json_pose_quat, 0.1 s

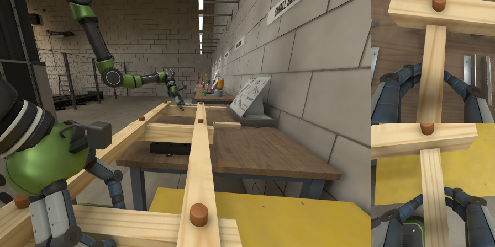R 534 -416 112, 47 0 -88, 0 -100 0, 32, tips 0 -23 145, 12 26 146, -12 26 146. L 538 420 111, 47 0 -88, 0 -100 0, 32, tips 0 23 145, 12 -26 146, -12 -26 146. Base. Camera 648 -566 306, -9 95 -29, 100 9 1
{"right": {"position": [0.534, -0.416, 0.112], "rotation": [0.001, 0.970, -0.001, 0.242], "gripper": 0.032, "thumb": [0.000, -0.023, 0.145], "index": [0.012, 0.026, 0.146], "middle": [-0.012, 0.026, 0.146]}, "left": {"position": [0.538, 0.420, 0.111], "rotation": [0.002, -0.971, 0.001, -0.241], "gripper": 0.032, "thumb": [0.000, 0.023, 0.145], "index": [0.012, -0.026, 0.146], "middle": [-0.012, -0.026, 0.146]}, "base": [0.000, 0.000, 0.000]}

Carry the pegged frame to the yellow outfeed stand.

{"right": {"position": [0.533, -0.416, 0.116], "rotation": [0.000, 0.970, -0.001, 0.243], "gripper": 0.017, "thumb": [0.000, 0.001, 0.134], "index": [0.012, 0.003, 0.138], "middle": [-0.012, 0.004, 0.139]}, "left": {"position": [0.536, 0.421, 0.115], "rotation": [0.001, -0.970, 0.001, -0.242], "gripper": 0.017, "thumb": [0.000, -0.002, 0.133], "index": [0.012, -0.003, 0.139], "middle": [-0.012, -0.003, 0.138]}, "base": [0.000, -0.004, 0.000]}
